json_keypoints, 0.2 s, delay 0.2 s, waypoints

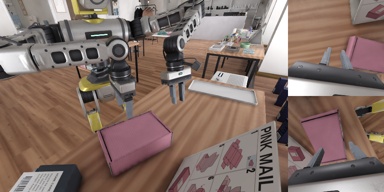R 408 -14 944, 0 0 -100, -100 -3 0, 80. L 452 199 936, 26 0 -97, 2 -100 0, 30. Base. Camera 787 -127 1231, -76 39 -52, 47 88 -3
{"right": {"points": [408.6, -14.1, 1064.4, 458.6, -12.8, 944.3, 358.4, -15.6, 944.4]}, "left": {"points": [420.4, 198.2, 1051.4, 452.3, 173.5, 935.7, 451.2, 224.0, 935.6]}, "base": [0.0, 0.0, 0.000]}

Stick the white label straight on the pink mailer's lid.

{"right": {"points": [425.0, -74.1, 1063.6, 460.9, -71.8, 940.4, 371.5, -55.4, 948.4]}, "left": {"points": [420.0, 197.5, 1050.5, 452.1, 172.6, 934.8, 450.7, 223.1, 934.6]}}
